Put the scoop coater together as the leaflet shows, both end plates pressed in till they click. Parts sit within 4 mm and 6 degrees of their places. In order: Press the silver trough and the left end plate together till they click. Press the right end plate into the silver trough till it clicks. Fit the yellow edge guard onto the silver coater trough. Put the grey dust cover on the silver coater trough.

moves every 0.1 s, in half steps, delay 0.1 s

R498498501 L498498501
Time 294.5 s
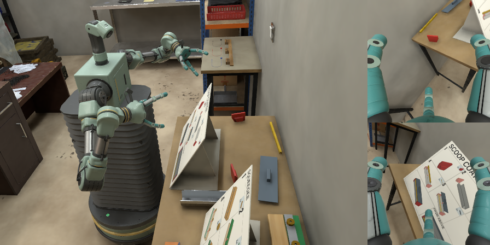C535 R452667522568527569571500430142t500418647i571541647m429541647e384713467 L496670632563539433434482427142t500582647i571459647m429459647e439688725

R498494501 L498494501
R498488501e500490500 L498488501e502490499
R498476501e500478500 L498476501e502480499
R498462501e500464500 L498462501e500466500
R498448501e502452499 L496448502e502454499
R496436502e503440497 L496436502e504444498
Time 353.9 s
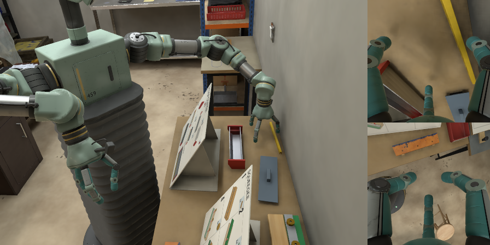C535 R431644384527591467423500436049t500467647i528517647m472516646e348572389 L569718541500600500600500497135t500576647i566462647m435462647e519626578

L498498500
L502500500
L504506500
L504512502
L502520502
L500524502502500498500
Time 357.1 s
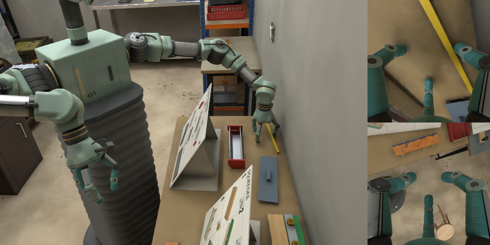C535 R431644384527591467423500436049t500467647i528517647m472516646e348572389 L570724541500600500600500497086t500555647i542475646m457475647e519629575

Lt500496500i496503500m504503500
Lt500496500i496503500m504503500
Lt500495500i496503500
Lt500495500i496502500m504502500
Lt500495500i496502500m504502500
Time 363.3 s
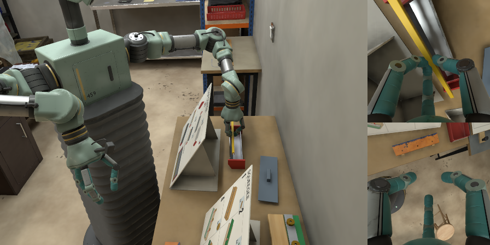C535 R431644384527591467423500436049t500467647i528517647m472516646e348572389 L530707523499600500600501496003t500515645i507495644m496495645e516620586

L482500494
hold
hold
hold
hold
hold
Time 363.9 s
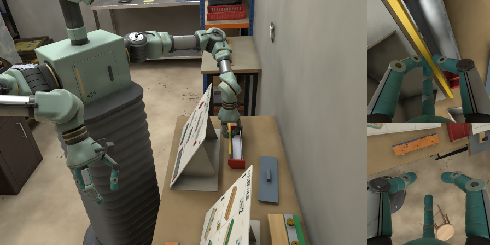C535 R431644384527591467423500436049t500467647i528517647m472516646e348572389 L528707522499600499600501496003t500515645i507495644m496495645e517620586

L498500502502500498500
L500502504504500498500
L500506504508500496500
L500508506508500498500
L500510504508500498500
L500512504506500498500
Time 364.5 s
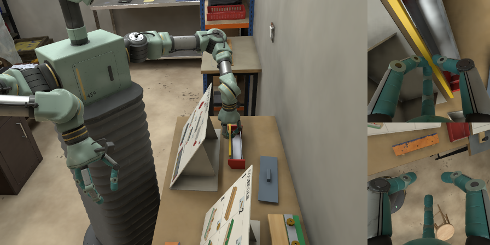C535 R431644384527591467423500436049t500467647i528517647m472516646e348572389 L528709523500600503600500496003t500515645i507495644m496495645e517621584

L498512502
L496510500
L496506496
L496502494
L496500492
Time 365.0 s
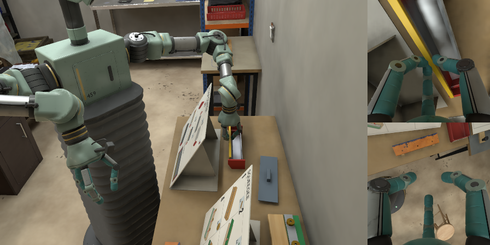C535 R431644384527591467423500436049t500467647i528517647m472516646e348572389 L528711522500600505600500496003t500515645i507495644m496495645e518622582

L498500492
L498502496498500500500
L498504500
L498506502496500500500
L498506502494500500500
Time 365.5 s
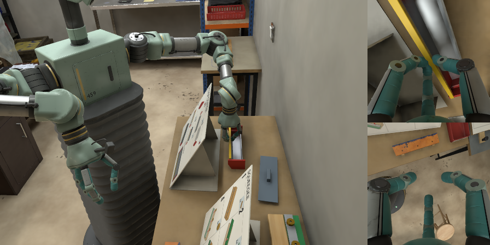C535 R431644384527591467423500436049t500467647i528517647m472516646e348572389 L528712521500600504600500496003t500515645i507495644m496495645e518622582

L498508502494500500500
L498510502494500500500
L498510502494500500500
L498508502
L498506500m526518476
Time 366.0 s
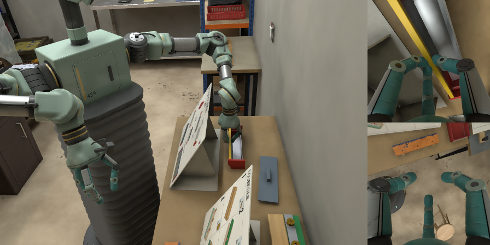C535 R431644384527591467423500436049t500467647i528517647m472516646e348572389 L528715522500600500600500496003t500515645i507495644m496495645e517623583

L496504500
hold
hold
hold
L498500500t500481490i481512485m522515482
Lt500493496i492505495m509506494
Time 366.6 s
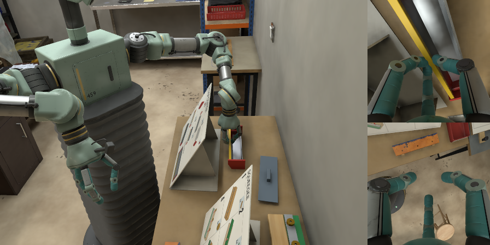C535 R431644384527591467423500436049t500467647i528517647m472516646e348572389 L528716522500600500600500496003t500515645i507495644m496495645e517623583

Lt500501500i501500500m499500500
L498496500t500502500i501499500m498499500
L498486500t500503500i502499500m498499500
L502476496t500503500i503498500m497499500
L510462484498502500500t500512500i511494501m483492500
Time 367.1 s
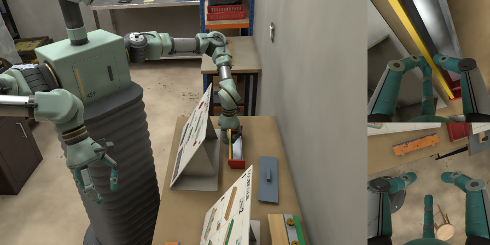C535 R431644384527591467423500436049t500467647i528517647m472516646e348572389 L528715522500600500600500496010t500518646i509494644m494493646e517623584

L523454466498504500500i514493502m478490500
L539452439496506500500t500507501i512494502m480491500
L553458415496510500500m492497501
L568466395494510502500i504498501m499501501
L576476383494512502500m502502501e530504388
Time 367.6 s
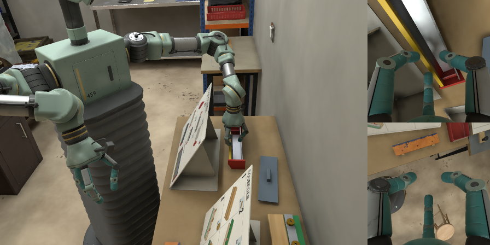C535 R431644384527591467423500436049t500467647i528517647m472516646e348572389 L535707512500600498600500492043t500529647i523486646m473484646e520622575

L582486377494512500500
L582496375494514500500
L582508375492514500500
L578516379492512500500
L572522389492512498500
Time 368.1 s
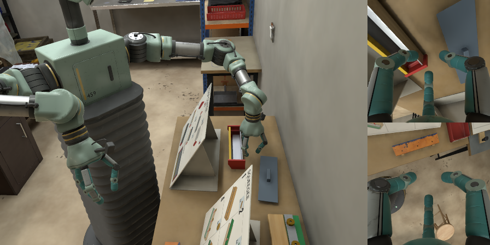C535 R431644384527591467423500436049t500467647i528517647m472516646e348572389 L549706491498600494599501484042t500529647i525485647m474485647e524624556

L561522403494510498500
L547518429496508498500
L531512450
L516506474498502498500
hold
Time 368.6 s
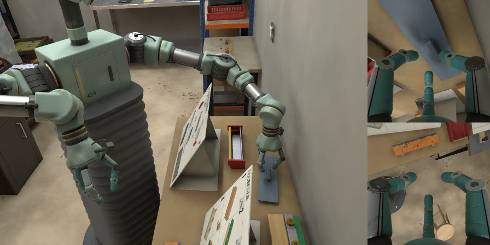C535 R431644383527591467423500436049t500467647i528517647m472516646e348572389 L561711472497600491598501478042t500529647i525485647m475486647e521630530

hold
hold
hold
hold
L496500502t500494500i496503500m505503500
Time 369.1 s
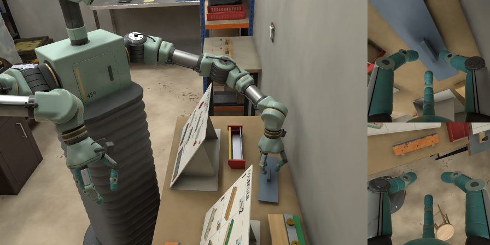C535 R431644384527591467423500436049t500467647i528517647m472516646e348572389 L562711471498599490597500478042t500529647i525485647m475486647e521630529

L496506502
L494516502t500494500i495503500m505503500
L494524502498500500500t500494500i495503500m505503500
L494532502t500494500i495503500m505503500
L496534504t500494500i495503500m505503500
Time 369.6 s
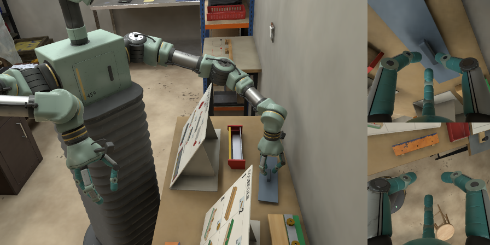C535 R431644384527591467423500436049t500467647i528517647m472516646e348572389 L562715471498599490597500478025t500519647i518490647m482490647e520632529

L498532502t500494500i495503500m505503500
L500524502t500494500i495503500m505503500
L498520502t500500499i495504500m505503500
Lt500500499i495505499m503503499
Li494505499m500502499
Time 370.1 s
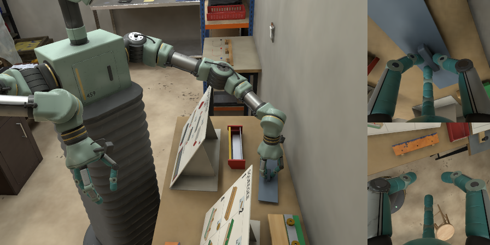C535 R430644384527591467423500436049t500467647i528517647m472516646e348572389 L562719471498599489597500478016t500518647i512491648m488491648e519635526

Li495505499
Li495505499
Li495506499
Li496505499m501502500
Lt500488494i487510491m512508493
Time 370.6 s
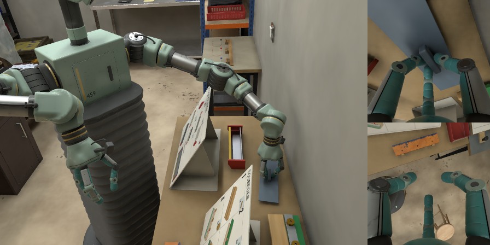C535 R431644384527591467423500436049t500467647i528517647m472516646e348572389 L562720471498599489597500478015t500519648i508493648m487491647e519636526

Lt500478489i477516481m523514484
Lt500472484i471520473m528517477
Lt500473484i474520476m523517481
Li475520476
hold
Li476521477m521517482
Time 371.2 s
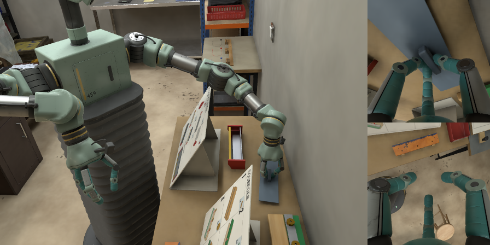C535 R431644384527591467423500436049t500467647i528517647m472516646e348572389 L562720471498599489597500478007t500517646i504493646m493493644e519636526

hold
hold
hold
Li476522476m521518482
L496498504
L496498506
Li477523476m520519482
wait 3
L496488504
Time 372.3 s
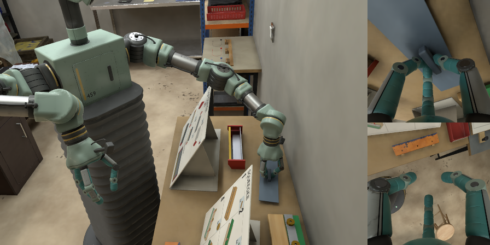C535 R431644384527591467423500436049t500467647i528517647m472516646e348572389 L562720471498599489597500478007t500517647i504493646m493493644e519636527

L496478508i478523477m519519483
L492458520500498500500
L487440534
L477426556500494500500
L469418578500492500500
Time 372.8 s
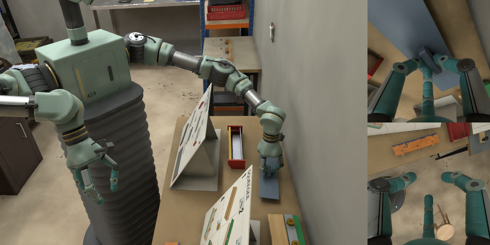C535 R431644383527591468423500436049t500467647i528517647m472516646e348572389 L561715474498599490598500478007t500517647i504493646m493493644e522631535

L461426597500490500500t500473483i479524477m518518484
L456440609500490500500
L454464615500492500500
L454480617500492500500
L454492619m517518485
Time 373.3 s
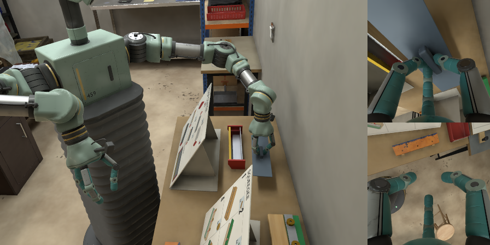C535 R431644384527591467423500436049t500467647i528517647m472516646e348572389 L555703493500599489599499484007t500517646i504494646m493494644e523623562

L454498619500494500500
L456500609500494500500t500472483i480524478
L461500595
L471500572
L479500550500498502500i480525478m516518486
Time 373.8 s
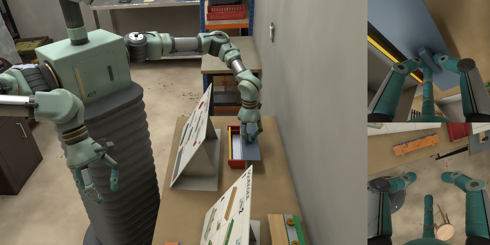C535 R431644384527591467423500436049t500467647i528517647m472516646e348572389 L547704514500599489599498488007t500517647i504494646m493494644e518620582

L488498528
hold
L496496506
Li481525478m515518486
hold
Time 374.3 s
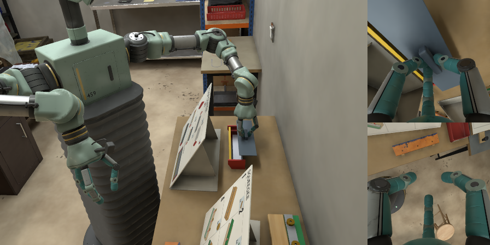C535 R431644384527591467423500436049t500467647i528517647m472516646e348572389 L545704519500599489599499489007t500517647i504494645m492494644e517619585

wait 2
Lt500471482i482526479m514518487
hold
L498496498
hold
L498496498
hold
Li483527479m513518488
hold
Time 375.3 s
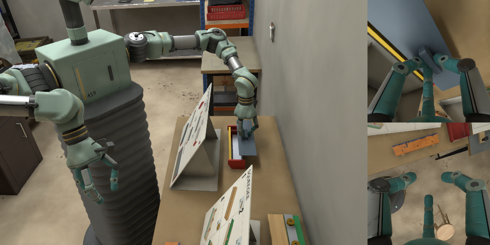C535 R431644384527591467423500436049t500467647i528517647m472516646e348572389 L545704519499599489599499489007t500517647i504494646m492494644e517619584

hold
L488498502502500498500
L478498502
L462500503504502498500
L450502503506502496500i484527480m512518489
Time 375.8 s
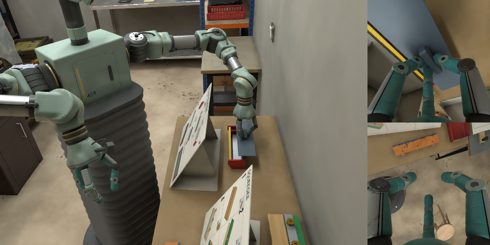C535 R431644384527591467423500436049t500467647i528517647m472516646e348572389 L543704519500600490599499489007t500518647i504494646m492494644e517619585

L446504503506502496500
L448506503506502496500
L460510503504502498500
L474514502504502500500
L486514500
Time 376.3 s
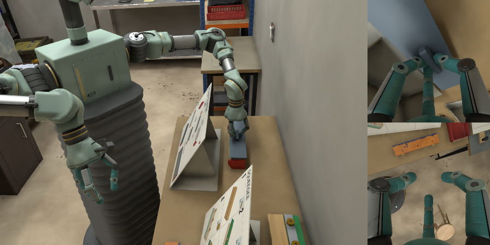C535 R431644384527591467423500436049t500467647i528517647m472516646e348572389 L535706519502600494599497487007t500518647i504494646m492494645e516620586

L494512496
L496508496500500500500
L496504494498500500500t500470481i484526480m511519489
L496502496496500500500
L496502498494500500500
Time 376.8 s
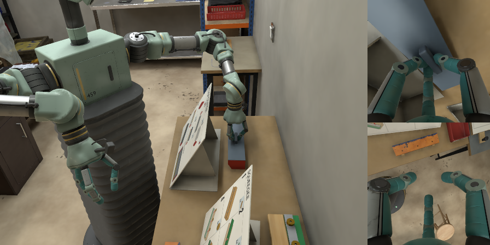C535 R431644384527591467423500436049t500467647i528517647m472516646e348572389 L534708519502600494599498487007t500518647i504494646m492494645e517621585

L498506502492500500500
L498510504492500500500
L498510504
L498508504496500500500
hold
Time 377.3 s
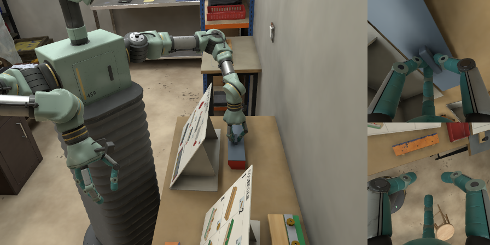C535 R431644384527591467423500436049t500467647i528517647m472516646e348572389 L534710519501599489599497487007t500518647i504494646m492494645e516622587

hold
hold
hold
Lt500484491i490513491m507508495
L498500502t500501500i499500500m501500500
L498498502t500501500i501499500m499499500
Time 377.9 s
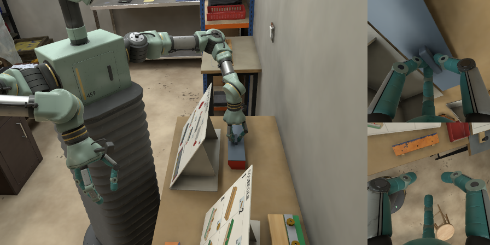C535 R431644384527591467423500436049t500467647i528517647m472516646e348572389 L534710519501599489599497487008t500518646i504494646m492494645e516622587

L498496502t500502500i503499500m498499500
L498490502t500503500i503499500m496499500
L500480504t500507500i512495500m491496501
L504460506t500508500i516494500m489495501
L508440512t500504499i513496500
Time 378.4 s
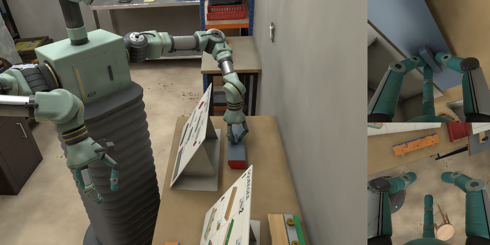C535 R431644384527591467423500436049t500467647i528517647m472516646e348572389 L535710519501599489599497487018t500524647i509491646m488492645e516621587

L520424528t500498500i507498501m495498501
L533416547500502500500t500497500
L549420573500504500500
L561430593500506500500
L570440609500506500500i500501500
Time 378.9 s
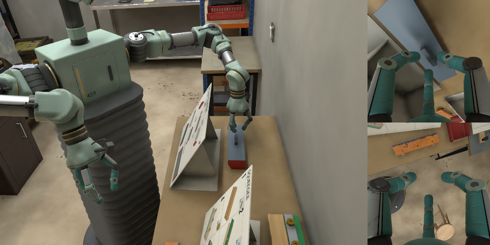C535 R431644384527591467423500436049t500467647i528517647m472516646e348572389 L540696527501599489599497486034t500525647i522487647m479488647e512614596

L574446615500508500500
L572452613
L564456601500506500500
L549466579
L533474557502504500500
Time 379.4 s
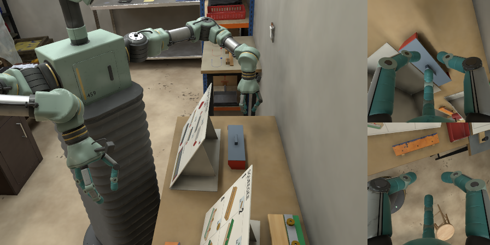C535 R431644384527591467423500436049t500467647i528517647m472516646e348572389 L554686547500599488598498482034t500525647i522488647m479488647e506611604

L518484532
hold
hold
L498496502500500498500
hold
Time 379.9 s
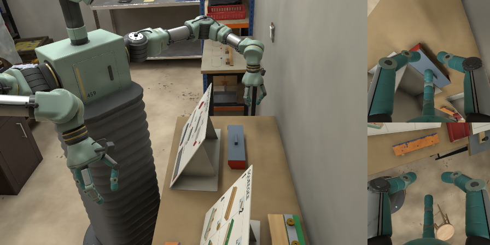C535 R431644384527591467423500436049t500467647i528517647m472516646e348572389 L558684553500599489598498480034t500525647i522488647m479488647e506610605

hold
hold
hold
hold
hold
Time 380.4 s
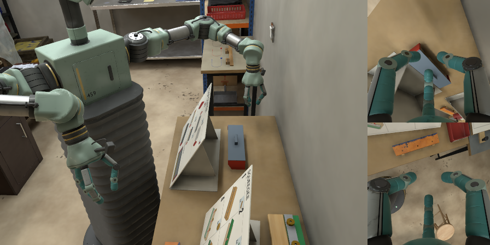C535 R431644384527591467423500436049t500467647i528517647m472516646e348572389 L558684553501599489598497480034t500525647i522488647m479488647e505610605

hold
hold
hold
hold
hold
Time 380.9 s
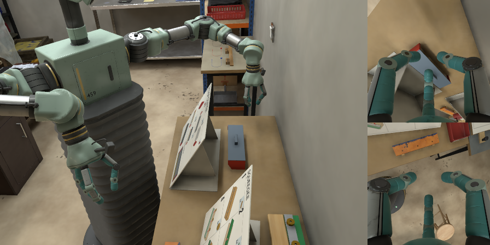C535 R431644384527591467423500436049t500467647i528517647m472516646e348572389 L558684553501599489598497480034t500525647i522488647m479488647e506610605

done
